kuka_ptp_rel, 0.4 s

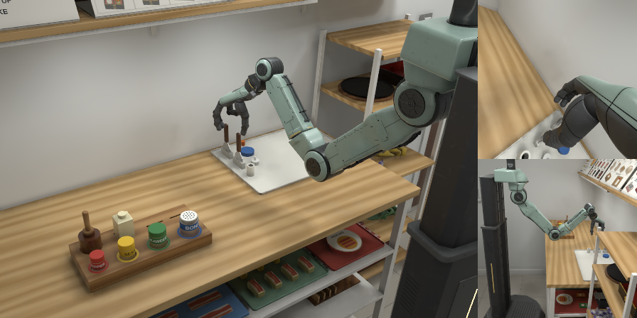R joints -14 37 97 14 -99 -17, 695 218 178, 0 0 -100, 80 61 0, 70, tips 19 11 149, 31 101 150, 8 101 150, -13 49 79. Torso joints 638. Base. Camera -670 796 928, 79 -35 -51, -40 -92 2

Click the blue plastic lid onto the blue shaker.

PTP_REL {A1 6.72, A2 4.32, A3 -10.19, A4 0.68, A5 5.44, A6 -2.06}
